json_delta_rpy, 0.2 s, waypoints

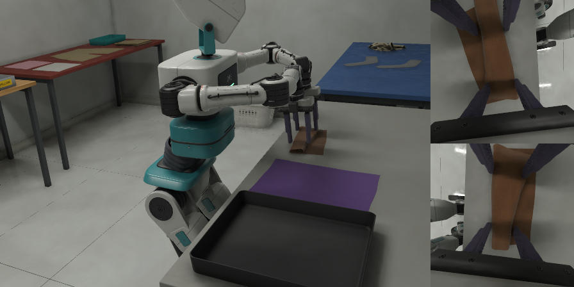R 378 139 30, 12 0 -99, 99 -8 12, 62. L 383 282 30, 13 -1 -99, -99 8 -13, 66. Base. Camera 638 -1414 661, -34 86 -38, 94 35 -4

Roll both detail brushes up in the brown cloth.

{"right": {"position": {"x": 0.2, "y": -0.3, "z": -9.8}, "rotation": {"roll": -0.3, "pitch": -0.9, "yaw": 0.1}, "grip": 0.40}, "left": {"position": {"x": 1.7, "y": 0.1, "z": -9.4}, "rotation": {"roll": -0.4, "pitch": -0.8, "yaw": 0.0}, "grip": 0.41}, "base": {"forward": -0.1, "left": 0.0, "turn_left": 0.0}}
